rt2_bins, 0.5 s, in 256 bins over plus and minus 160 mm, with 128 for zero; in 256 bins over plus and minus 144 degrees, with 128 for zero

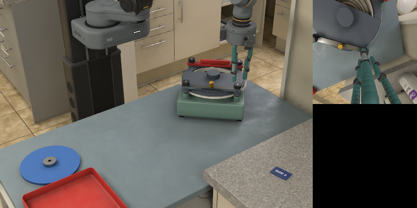R 651 231 185, -1 0 -100, -29 96 0, 34. Base. Camera 1741 -803 993, -72 45 -53, 55 84 -3

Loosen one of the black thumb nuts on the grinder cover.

0 128 129 98 128 128 128 186 128 128 128
